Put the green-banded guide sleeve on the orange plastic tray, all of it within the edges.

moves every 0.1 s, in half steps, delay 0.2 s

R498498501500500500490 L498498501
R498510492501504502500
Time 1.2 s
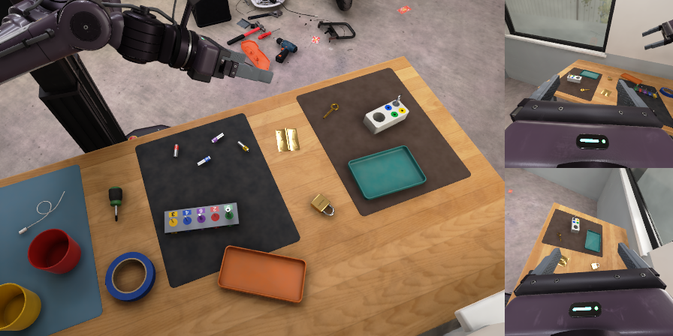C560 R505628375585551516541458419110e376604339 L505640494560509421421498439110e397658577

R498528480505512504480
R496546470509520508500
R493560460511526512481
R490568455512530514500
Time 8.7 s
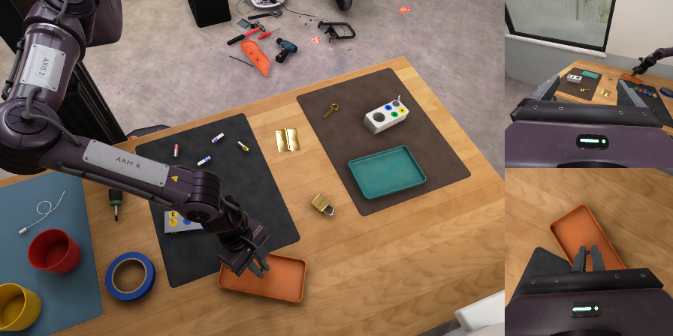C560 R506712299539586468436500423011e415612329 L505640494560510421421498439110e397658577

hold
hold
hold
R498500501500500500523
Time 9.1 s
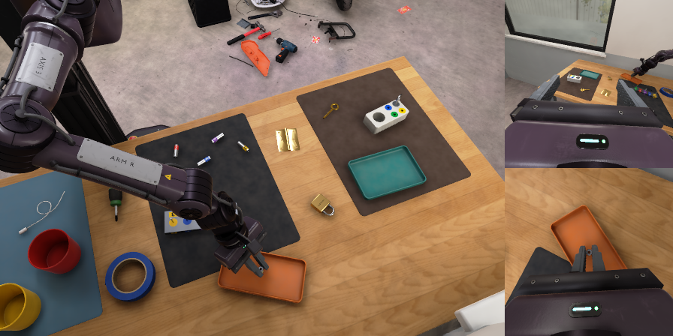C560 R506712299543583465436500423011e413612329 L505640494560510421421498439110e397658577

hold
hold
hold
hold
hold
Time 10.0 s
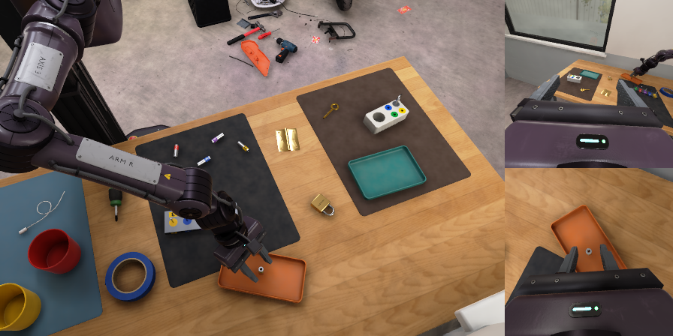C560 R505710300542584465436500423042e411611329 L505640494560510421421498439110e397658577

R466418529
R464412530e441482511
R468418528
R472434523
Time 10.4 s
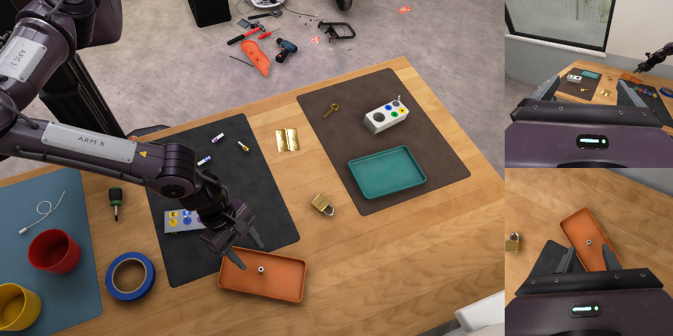C560 R498693306542583465436500423050e399605331 L505640494560510421421498439110e397658577

R481456515
R492480507
hold
hold
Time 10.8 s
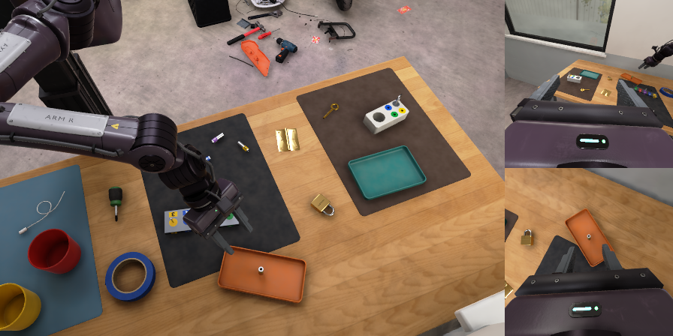C560 R494683309542583465436500423050e393603332 L505640494560510421421498439110e397658577

R497498502
hold
hold
hold
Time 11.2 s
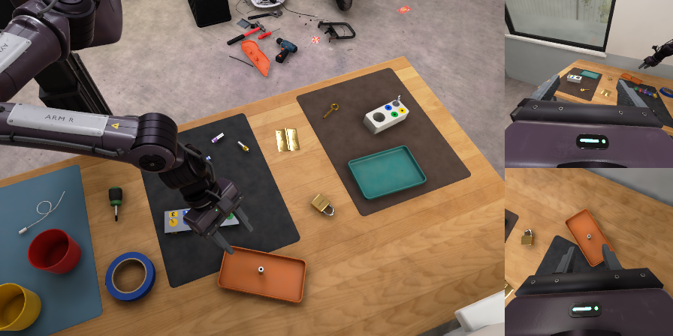C560 R494683309542584465436500423050e393603332 L505640494560510421421498439110e397658577

hold
hold
hold
hold
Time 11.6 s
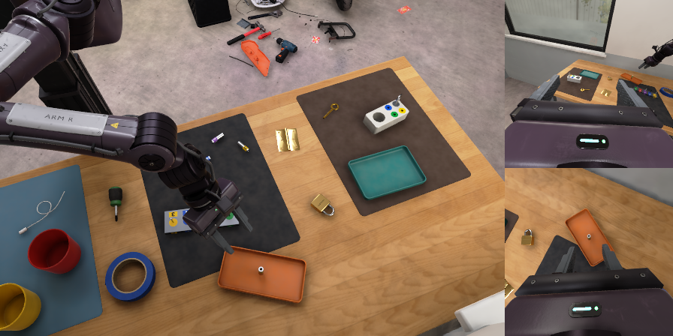C560 R494683309542584465436500423050e393603332 L505640494560510421421498439110e397658577

hold
hold
hold
hold
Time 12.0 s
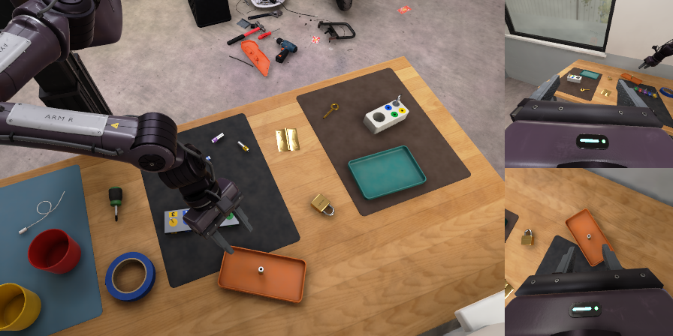C560 R494683309542584465436500423050e393603332 L505640494560510421421498439110e397658577

done
